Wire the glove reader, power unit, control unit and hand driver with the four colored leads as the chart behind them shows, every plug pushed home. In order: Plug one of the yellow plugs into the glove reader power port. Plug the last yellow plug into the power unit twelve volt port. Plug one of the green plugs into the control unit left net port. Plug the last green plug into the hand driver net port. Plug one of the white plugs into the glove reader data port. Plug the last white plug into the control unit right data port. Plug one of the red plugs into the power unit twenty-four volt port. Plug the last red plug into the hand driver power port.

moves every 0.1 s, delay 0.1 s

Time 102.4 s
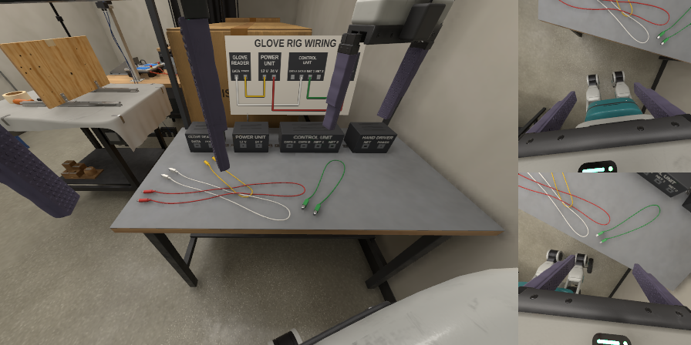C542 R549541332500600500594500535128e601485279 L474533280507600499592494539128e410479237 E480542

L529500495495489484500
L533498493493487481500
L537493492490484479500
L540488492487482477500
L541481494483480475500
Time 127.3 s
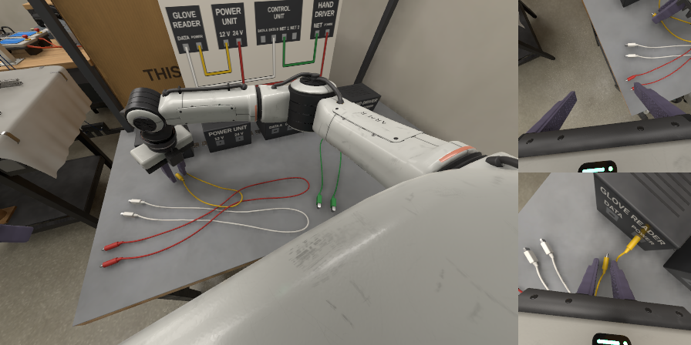C552 R435613333480597516564500577026e523547326 L384576273499597526600500506128e373533185 E471552

R500507500
hold
hold
R500502500500500500474
hold
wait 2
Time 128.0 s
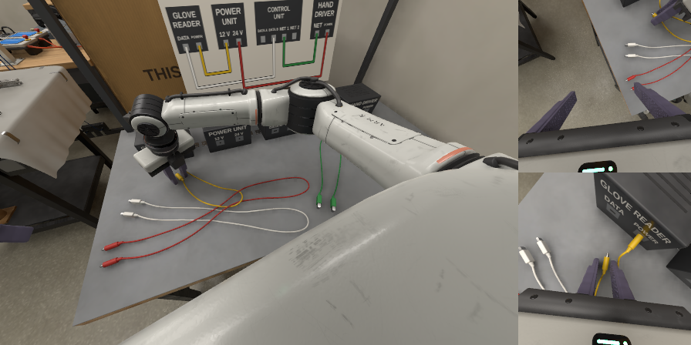C552 R435615333480597517564500577016e524548326 L384576273499597526600500506128e373533185 E471552

hold
hold
R501494501
R503484502500501500500
R511470506500505500500
R524463510500511500500e519478510
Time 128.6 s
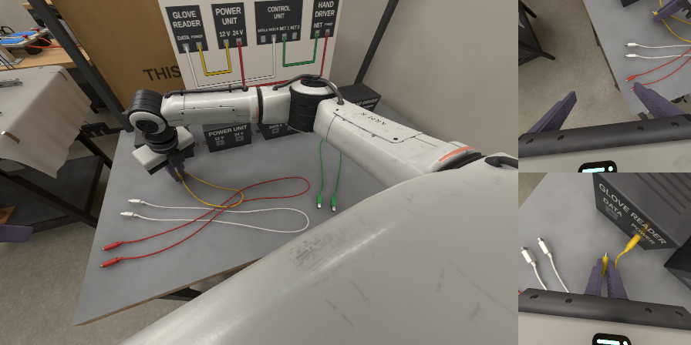C552 R436612333480597517565500576011e524547326 L384576273499597526600500506128e373533185 E471552

R539469518500518500500
R551482523499522499500
R556495525499525499500
R554506525499525499500
R539513527500519499500
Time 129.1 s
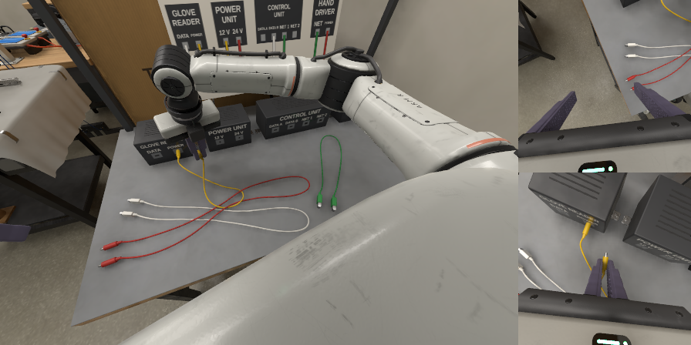C552 R458599343487597522587500550011e542540332 L384575273499596526600500506128e373532185 E471552

R521516528500512499500
R506514523e502501500
R499510515e498501499
R497505507e498503499
R499502502e500501500
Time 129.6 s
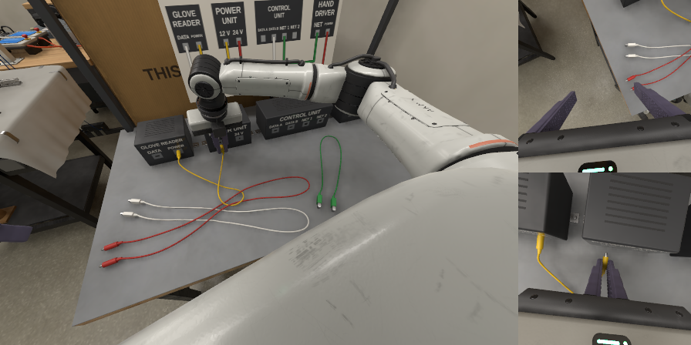C552 R469607355492597524595500532011e549544333 L384576273499597526600500506128e373533185 E471552

hold
hold
R500499500500501500500
hold
R499500501
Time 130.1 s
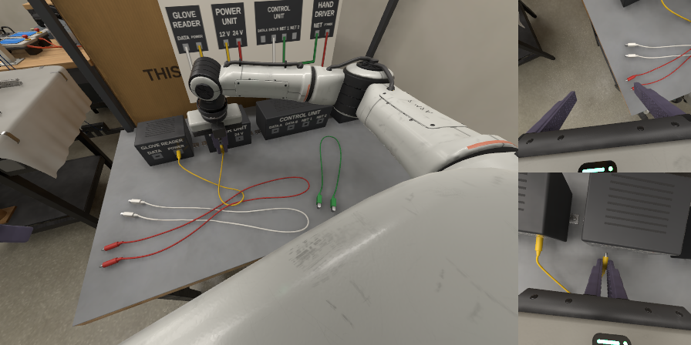C552 R468607356492597524595500531011e548544333 L384576273499597526600500506128e373533185 E471552

R499500503
R499500505
R498500505
R498500505
R498500505
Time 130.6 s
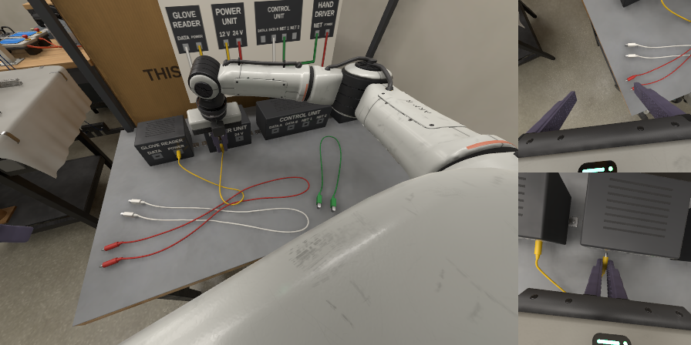C552 R468607358492597524595500531011e548544333 L384576273499597526600500506128e373533185 E471552

R498500505
R498499506501500501500
R497499508
R497499509
R497499510
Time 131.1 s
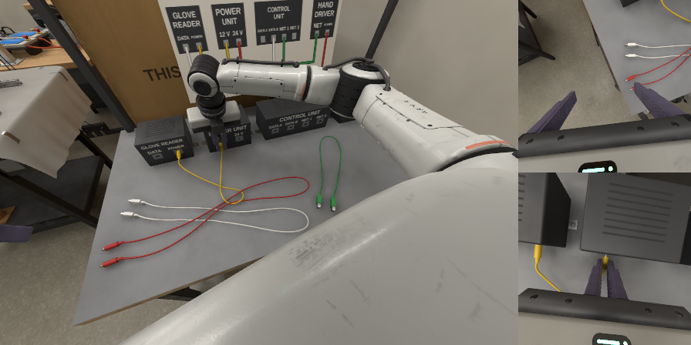C552 R467607360492597523595500531011e546544333 L384576273499596526600500506128e372533185 E471552

R496499512
R496499513
R496499512
R495500514
R500501501500500500500
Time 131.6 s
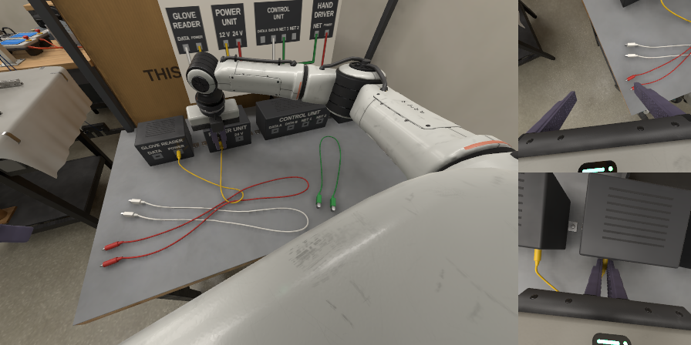C552 R467607361493597521595500531011e545544333 L384576273498596526600500506128e372533185 E471552

hold
hold
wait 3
R500500500
hold
hold
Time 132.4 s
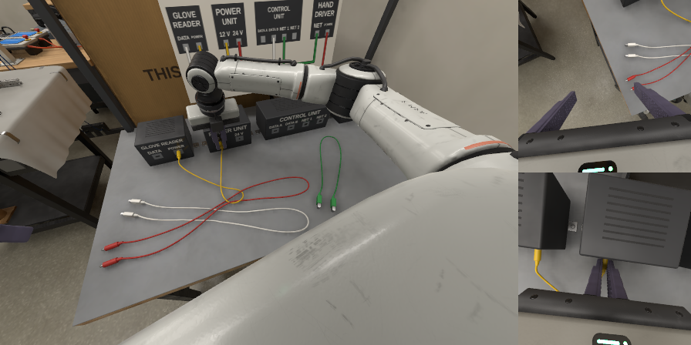C552 R467607361493597521595500531011e545544332 L384576273499597526600500506128e373533185 E471552

hold
R500500500500500500515
R500501500
hold
hold
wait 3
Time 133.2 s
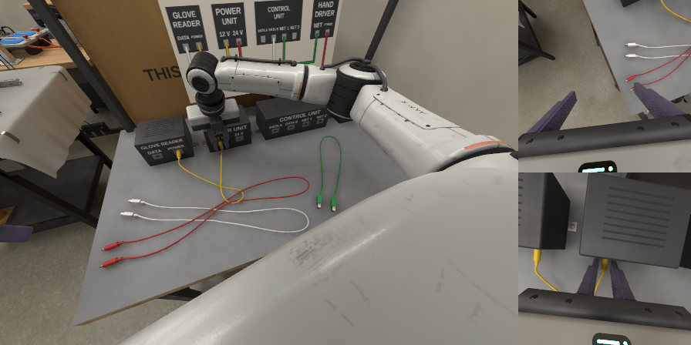C552 R467607361493597521595500531026e545544332 L384576273499597526600500506128e373533185 E471552

R500497500
R500491498
R503481491
R507473483500499500500
R516473475500491500500
R526478470500481500500
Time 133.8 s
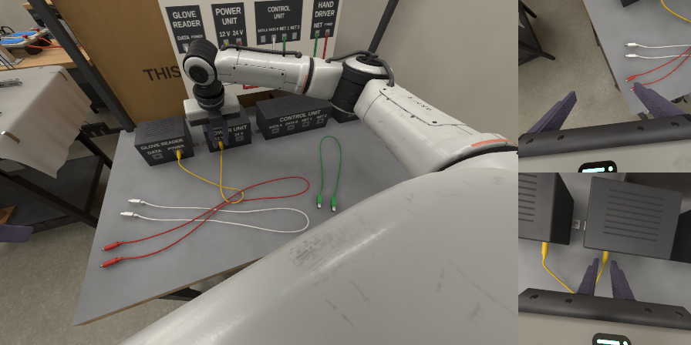C552 R468600357493597521595500532026e547541333 L384576273499597526600500506128e373533185 E471552

R532488473500473500500
R534496477500468500500e548499496
R534500480500465499500e548500493
R534500480500465499500e545500491
R534501480499466500500e544501488 Le499505501
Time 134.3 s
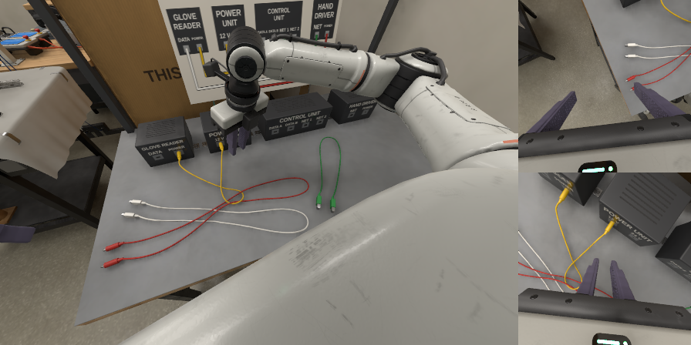C552 R485594343482597517567499575026e571540332 L384577273499596526600500506128e373533184 E471552

R534500480499466500500
R535499480500466500500
R535501479500466500500
R534500480499466499500
R535499480499466499500
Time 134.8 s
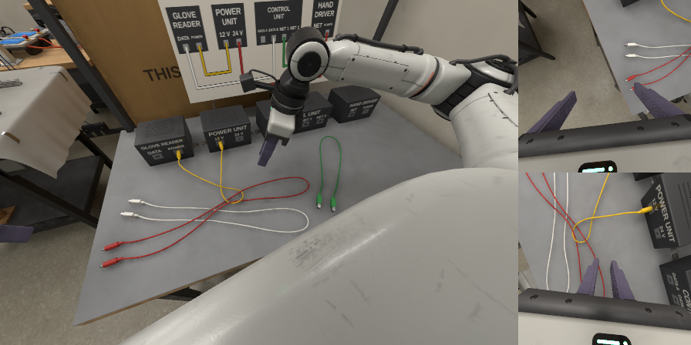C552 R504593332475597503507499600026e594540322 L384576273499597526600500506128e373533185 E471552

R536500480499465500500
R536500479500465500500
R536503479500466500500
R536507480499466500500
R537514480499466499500
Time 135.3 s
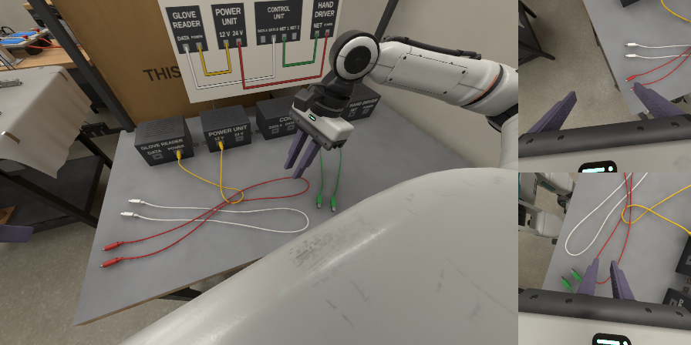C552 R523593320478597487445499584026e610539310 L384576273499597526600500506128e373533185 E471552

R537521481500466499500
R531523484500471500500
R524522488499478500500
R514514493499486500500
R505505498
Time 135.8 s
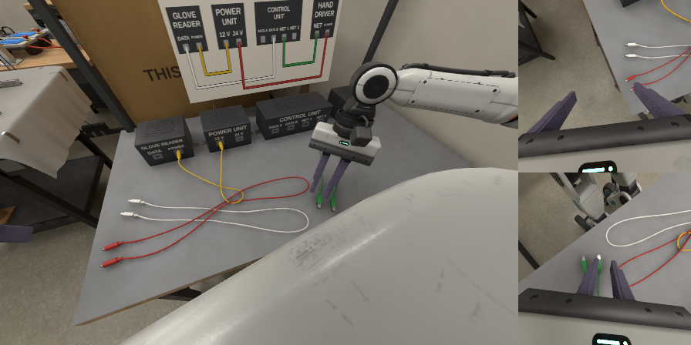C552 R541604311489597477409499541026e619538300 L384576273499597526600500506128e373533185 E471552

hold
hold
hold
hold
R502505500503497509491
R504509500506493518500
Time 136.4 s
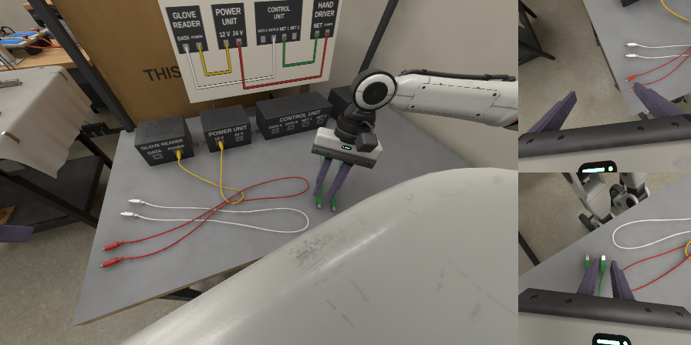C552 R542605310488596476407497536026e619538299 L384576273499597526600500506128e373533185 E471552

R506509499507492521500e525484449
R506509499507493521500e519488450
R504510500505494518500
R503511500504496512500
R502510500502498506500
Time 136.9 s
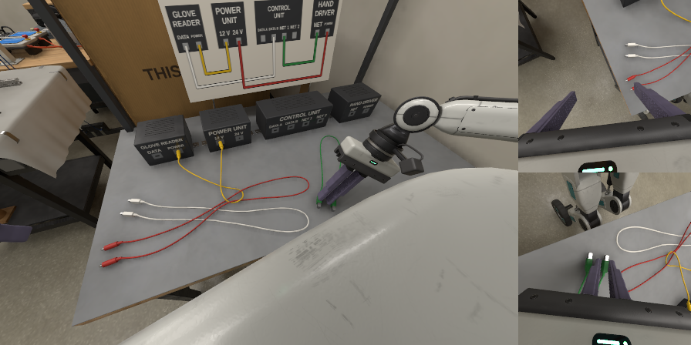C552 R545610310457589484411461522017e629530276 L384575273499596526600500506128e372533185 E471552

R501507500
R500505500
hold
R498504501
R496504501
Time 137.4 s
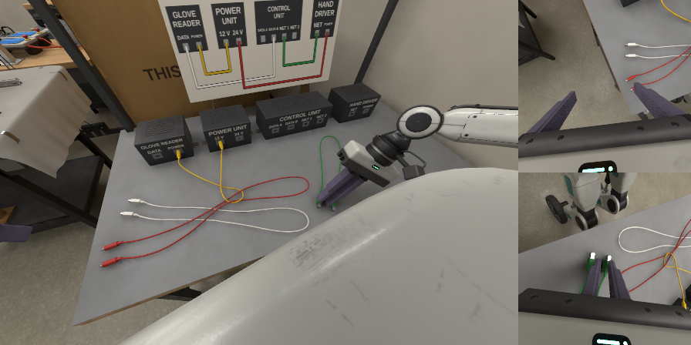C552 R545612310454587484412457520017e630529274 L384575273499596526600500506128e373533185 E471552

R494504501
R494505501499500498500
R495507502497500491500
R497508502495500481500
R498508504493500472500
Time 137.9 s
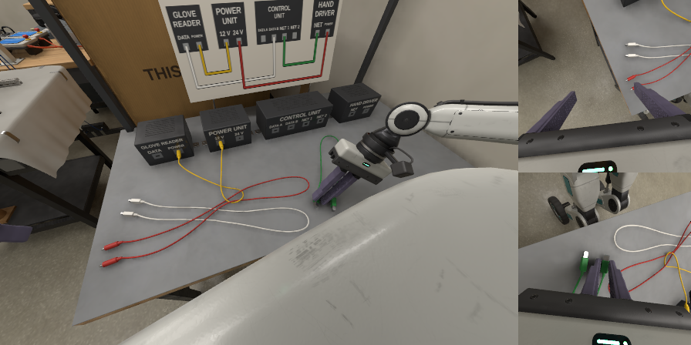C552 R542613311461590482409465521017e629531280 L384575273499596526600500506128e373533185 E471552

R496504507494500469500
R496501506497500479500
R498499503500500492500
hold
R500500500500500500500
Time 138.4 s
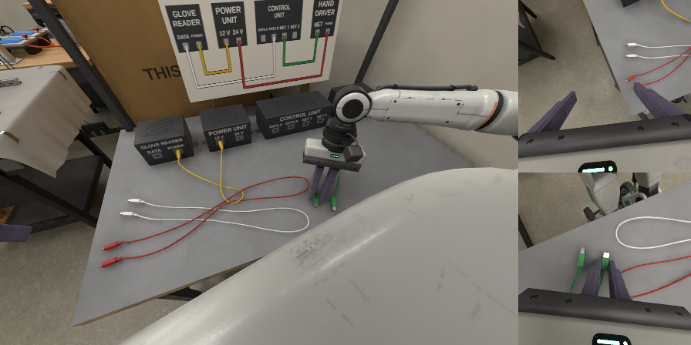C552 R541614313494597475402500522017e615541304 L384575273499597526600500506128e372533185 E471552

hold
R500500500500500500497
hold
R500501499
R500503499
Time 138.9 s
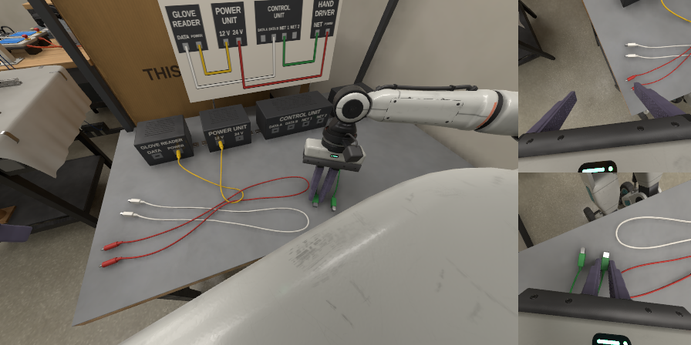C552 R541614313494597475403500522017e615541304 L384575273499597526600500506128e373533185 E471552

R500504500
R500504500
R500505500499500500500
hold
hold
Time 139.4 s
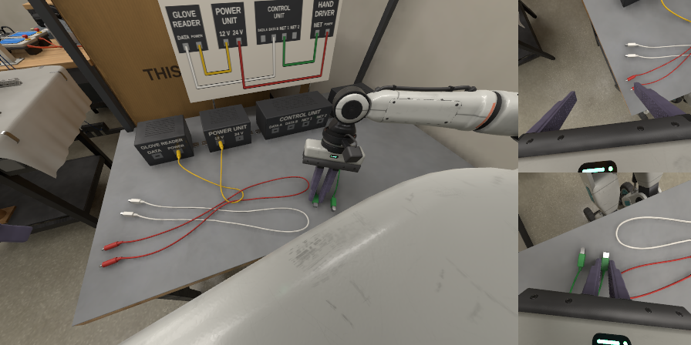C552 R541615313494597475403500522016e615541305 L384575273499596526600500506128e373533185 E471552

R500496500500500500492
R500487502500502500492
R501476509500512500492
R502471518500523500500
R502473525500531500500
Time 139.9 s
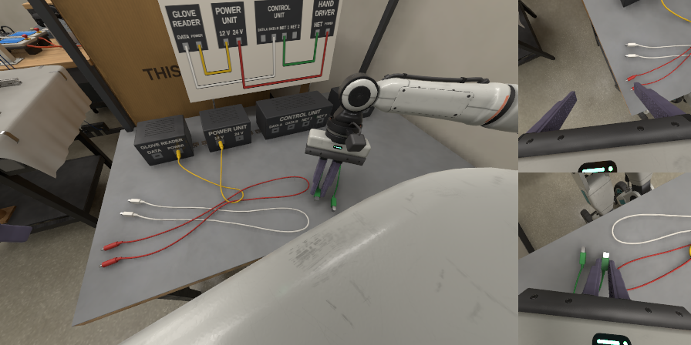C552 R541607316491597476406500535015e616539303 L384575273499597526600500506128e373533185 E471552

R502478527500534500500
R503483527500535500500
R503487525500535500500
R503490523500535500500
R503492522501535500500
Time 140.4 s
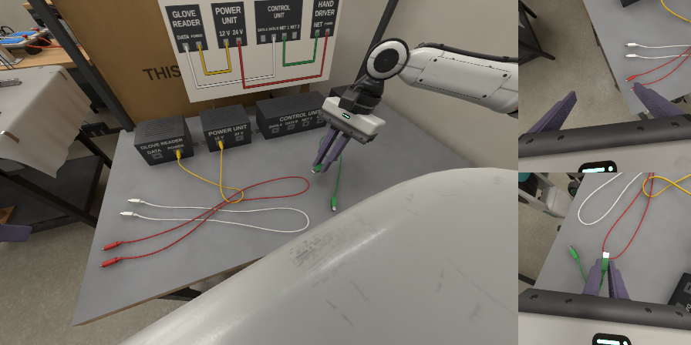C552 R543597330478597486447500585015e620537298 L384575273499597526600500506128e373533185 E471552

R504495521501535500500
R504497520500535500500
R505498520500535500500
R505499519500535500500
R505500519500535500500
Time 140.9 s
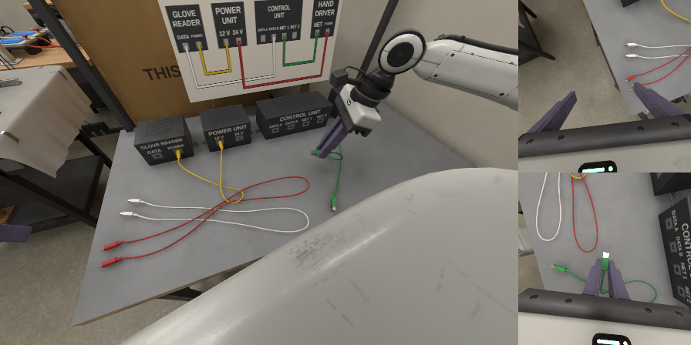C552 R545595341474597503512500599015e622535294 L384575273499597526600500506128e373533185 E471552

R506501519500535500500
R506501521501535500500
R506502524501535500500
R506504529500535500500
R506507534500535500500
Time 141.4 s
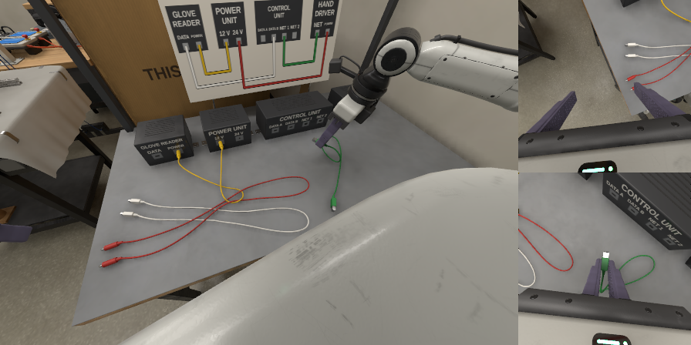C552 R548595353482597519571500570015e621536296 L384575273499597526600500506128e373533185 E471552

R505511543500530500500
R503515550501523500500e480505527
R500517545501515500500e479503525
R496515536501508500500e482505519
R495513524e487506513
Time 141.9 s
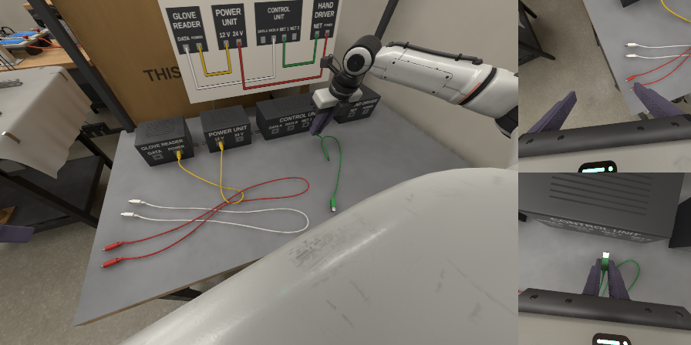C552 R550603377492597524595500533015e612540308 L384576273499597526600500506128e373533185 E471552

R496509515e492501508
R498504507e497500503
hold
hold
hold
hold
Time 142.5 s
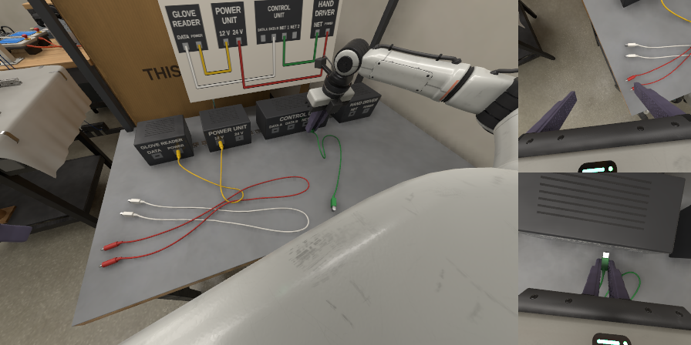C552 R548606382492596525595500532015e607540313 L384575273499596526600500506128e373533185 E471552

R499501502
R498501504501500501500
R498501505
R498500505
R498499506
R498499506
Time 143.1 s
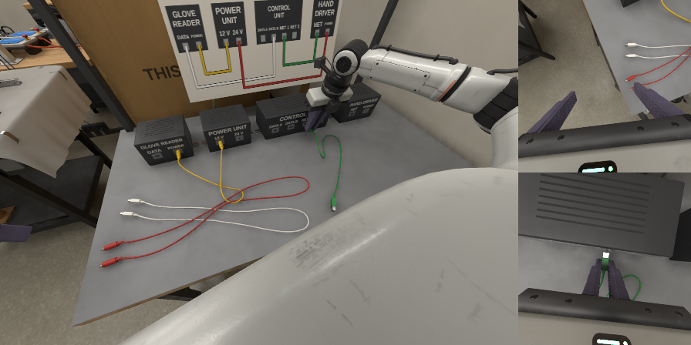C552 R548606384491596526595500532015e606541314 L384575273499597526600500506128e372533185 E471552

R498500505
R497499506
R497499507
R497499508
R496499509
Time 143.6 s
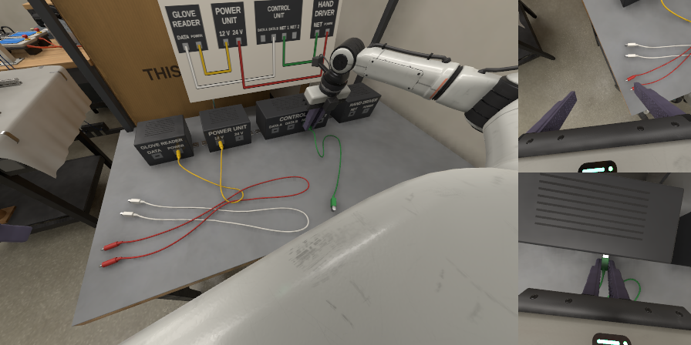C552 R547606387492597525595500532015e604541315 L384575273499597526600500506128e372533185 E471552

R496499510
R496499512
R496499511
R495499513
R495500515
